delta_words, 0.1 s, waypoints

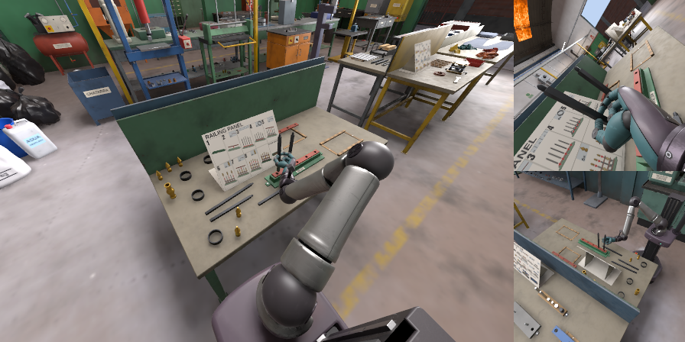R 103 582 695, -57 0 82, 82 2 57, 0, tips 17 35 107, 19 57 109, 5 41 64, -10 43 56, -22 42 51. Base. Head -31 45. Camera 753, 0 71 71, 100 0 0

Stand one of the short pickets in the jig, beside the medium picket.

R left 5 down 5 near 4 cw 2t504523485i505478483m500500500r500499500l500500500 B500500500 E505501
